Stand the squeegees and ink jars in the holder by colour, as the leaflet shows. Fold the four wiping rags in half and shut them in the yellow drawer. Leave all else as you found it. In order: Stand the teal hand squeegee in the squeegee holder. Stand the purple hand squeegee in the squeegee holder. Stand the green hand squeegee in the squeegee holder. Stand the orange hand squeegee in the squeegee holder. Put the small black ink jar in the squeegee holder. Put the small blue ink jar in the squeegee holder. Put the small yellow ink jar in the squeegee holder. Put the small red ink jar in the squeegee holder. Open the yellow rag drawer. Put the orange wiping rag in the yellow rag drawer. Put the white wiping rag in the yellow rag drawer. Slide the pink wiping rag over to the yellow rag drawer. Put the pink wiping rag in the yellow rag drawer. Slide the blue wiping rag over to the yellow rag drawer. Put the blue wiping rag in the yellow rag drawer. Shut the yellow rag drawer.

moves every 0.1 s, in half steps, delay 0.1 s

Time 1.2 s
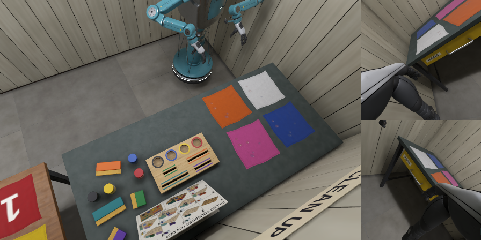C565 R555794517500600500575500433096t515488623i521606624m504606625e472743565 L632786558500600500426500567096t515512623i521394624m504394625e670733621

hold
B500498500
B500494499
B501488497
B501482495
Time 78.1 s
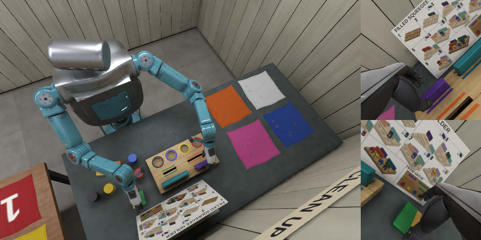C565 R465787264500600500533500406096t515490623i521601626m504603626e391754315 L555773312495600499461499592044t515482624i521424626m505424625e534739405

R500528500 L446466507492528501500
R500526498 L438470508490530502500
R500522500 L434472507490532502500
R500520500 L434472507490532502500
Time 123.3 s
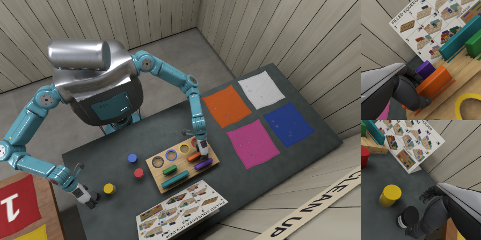C565 R405780266500600500563500422075t515502625i521592625m504592625e321734311 L550787325498600494455505589032t514477624i522429626m504430625e531750422

Li500500499
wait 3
R500502500 L500494500
L500486500
R500504500 L498470502
R500506500 L498458502t500503500i500497500m500497500
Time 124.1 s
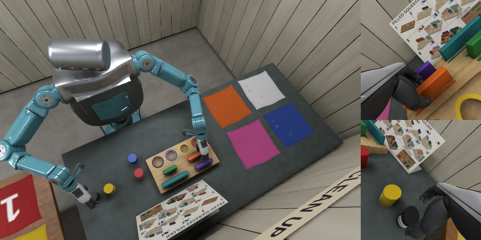C565 R405780266500600500563500422075t515502625i521592625m504592625e321734311 L550785325499600494455505589033t515477624i522429625m504429625e531749422

R500508500 L499450506500504500500
R500508500 L500450510500508500500
R500510500 L499458516502516500500t500504500i500497500m500496500
R500512500 L500470522502524500500t500503500m500498500
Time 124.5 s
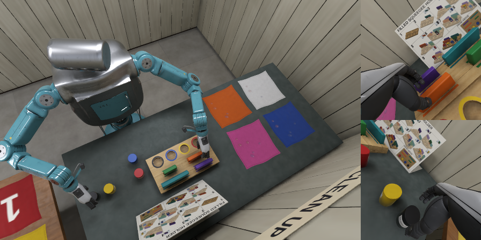C565 R405781266500600500563500422075t515502625i521592625m504592625e321734311 L550776327499600493457505590038t515479624i522427625m504427625e533746422

R500514500e500498500 L500478526502530498500t500505500i500495500m500495500
R500516500 L501484530502532498500t500502500i500498500m500498500
R500516500 L499486533502534500500t500506500i500495500m500494500
R500520502 L499488531502534500500t500502500i499498500m500498500
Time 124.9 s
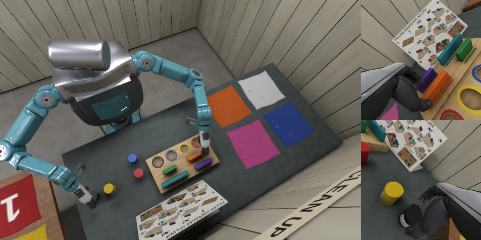C565 R405784265500600500563500422075t515502625i521592625m504592625e321734311 L550770332499600495477504597046t515483624i522423625m504422625e536741427

R500520500 L501486530502534500500t500506500i499494500m500494500
R500518500 L501486530502534500500t500502500i500498500m500499500
R500516500 L499488531502534498500t500507500i500493500m500494500
R500516500 L499488531502534498500t500502500i500498500m500499500
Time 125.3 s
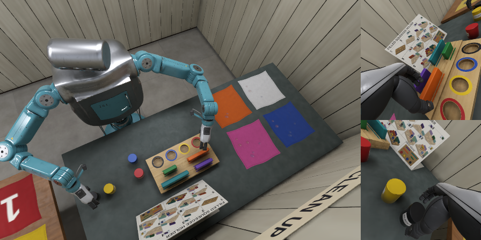C565 R405788266500600500563500422075t515502625i521592625m504592625e322736311 L550767339498600497502503600055t515488624i521418625m504418625e538737432

R500516500 L501486532502532500500t500507500i500494500m500493500
R502514500 L501486530502534500500t500502500i500499500m500498500
R502510500 L499488531502534498500t500507500i500494500m500493500
R500508500 L501488530502532498500i500495500
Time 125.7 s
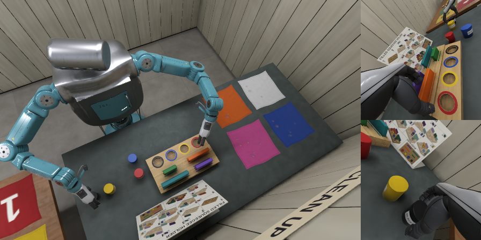C565 R405792266500600500563500422075t515502625i521592625m504592625e322737312 L550765346499600498527502596065t515493625i521413625m504413626e539734435

R498506500 L501488528502530500500
R500506500 L500490522502526500500
L499494516502518500500
R500504500 L500498510502510500500
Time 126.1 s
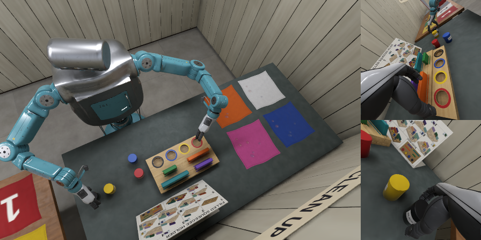C565 R405793266500600500563500422075t515502625i521592625m504592625e322738312 L550762352500600499548501588075t515498625i521408625m504408626e539732435

L501498504
hold
hold
hold
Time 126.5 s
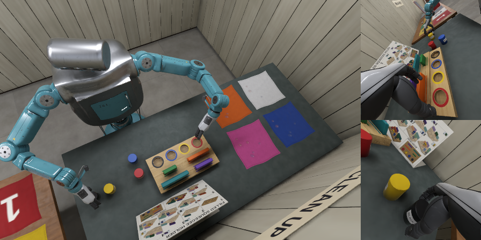C565 R405794266500600500563500422075t515502625i521592625m504592625e322738312 L550762353500600500552500586075t515498624i521408625m504408626e539732435

Rt500504500i500495500m500495500
hold
Rt500504500i500495500m500495500
Rt500504500i500495500m500495500
Rt500504500i500495500m500495500
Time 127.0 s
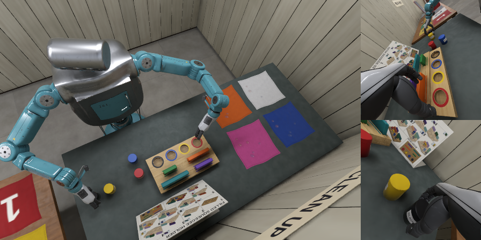C565 R405794266500600500563500422067t515505625i521587625m504587625e322738312 L550762353500600500551500586075t515498624i521408625m504408626e539732435

Rt500504500i500495500m500495500
Rt500504500i500495500m500495500
Rt500504500i500495500m500495500
Rt500504500i500495500m500495500
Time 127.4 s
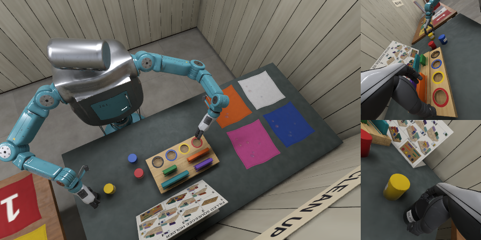C565 R405794266500600500563500422056t515510625i521580625m505581625e322738312 L550762353500600500551500586075t515498624i521408625m504408626e539732435

Rt500504500i500495500m500495500
Rt500504500i500495500m500495500
Rt500504500i500495500m500495500
Rt499500500i501500500m499500500
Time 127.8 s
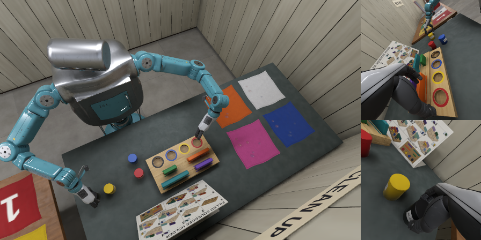C565 R405794266500600500563500422047t515514625i521575625m505575625e322738312 L550762353500600500551500586075t515498624i521408625m504408626e539732435

Rt500506499i500497499m500499499
Rt501513498i500494499m500497499
Rt501517497i499490498m500495498
Rt501515498m500495499
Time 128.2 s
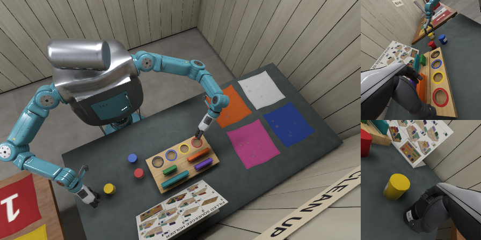C565 R405794266500600500563500422044t515516624i521574625m504575625e322738312 L550762353500600500551500586075t515498624i521408625m504408626e539732435

Rt501516498i499489498m500493499
hold
Ri500489498
hold
R500498500
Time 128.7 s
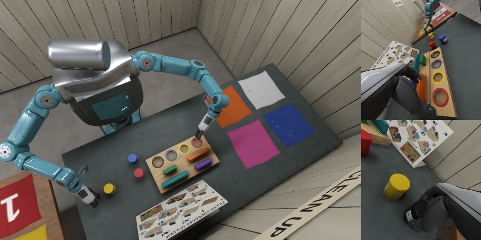C565 R405794266500600500563500422043t515516624i521573625m504574625e322738312 L550762353500600500551500586075t515498624i521408625m504408626e539732435

R500494500
R500482500
R500468500
R500454500
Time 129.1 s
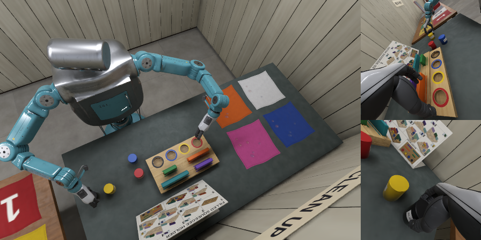C565 R405791266500600500563500422043t515516624i521573625m504574625e322738312 L550762353500600500551500586075t515498624i521408625m504408626e539732435

R502438500
R509432505
R520436513
R536450522
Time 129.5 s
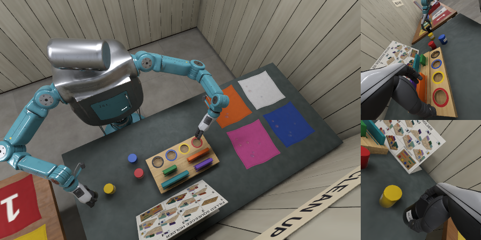C565 R406779266500600500563500422043t515516624i521573625m504574625e322734310 L550762353500600500551500586075t515498624i521408625m504408626e539732435

R554468532500502500500
R569484539
R576496544e567526475
R578500546e573526478
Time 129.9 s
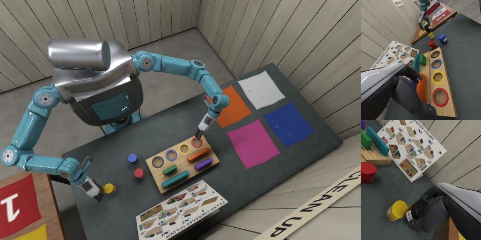C565 R418773273500600500562500422043t515516624i521573625m504574625e330737306 L550762353500600500551500586075t515498624i521408625m504408626e539732435

R580500546500502500500e580526483
R581498548
R581498548
R580500546500502500500
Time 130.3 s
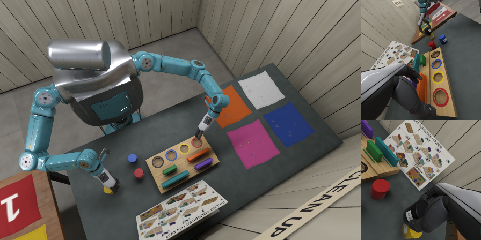C565 R436773283500600500561500421043t515516624i521573625m504574625e347742302 L550761353500600500551500586075t515498624i521408625m504408626e539732435

R578500546
R578498546
R579498548
R581500548500502500500e587500510
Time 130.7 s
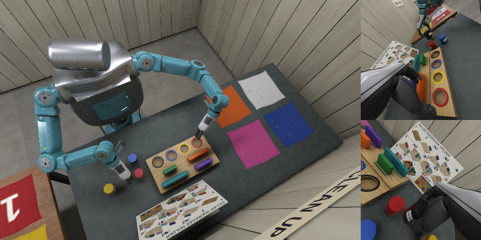C565 R453773293500600500561500420043t515516624i521573625m504574625e366746303 L550762353500600500551500586075t515498624i521408625m504408626e539732435

R581500548
R578498546
R579498548
R578500546500502500500
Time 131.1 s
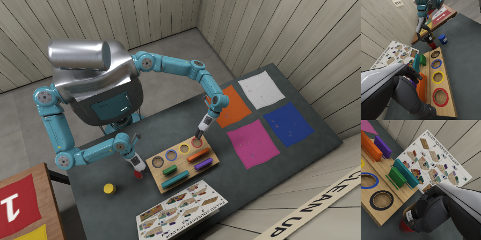C565 R470773303500600500560500420043t515516624i521573625m504574625e385746306 L550762353500600500551500586075t515498624i521408625m504408626e539732435

R576502544
R567508540
R552514532e544488523
R534524521e526484508
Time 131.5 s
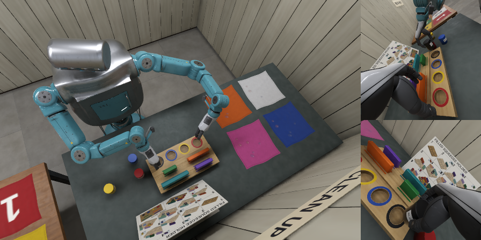C565 R485774312499600500559500419043t515516624i521573625m504574625e401745313 L550762353500600500551500586075t515498624i521408625m504408626e539732435

R518534509e510488498
R509540503e501492494
R502536500e497496494
R500528500e496502499
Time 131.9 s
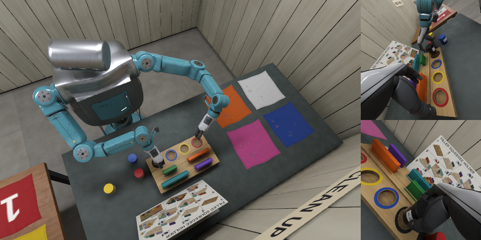C565 R489781314500600500559500419043t515516624i521573625m504574625e404742314 L550762353500600500551500586075t515498624i521408625m504408626e539732435

R498518500e496506501
R500510500e498504500
hold
R500498500500502500500
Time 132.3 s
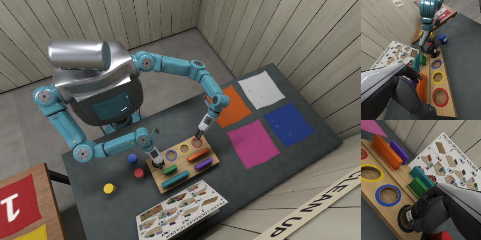C565 R489785314500600500559500419043t515516624i521573625m504574625e404743314 L550762353500600500551500586075t515498624i521408625m504408626e539732435

hold
hold
R500500502t500517497i499490498m501494498
R500502502
R498502500
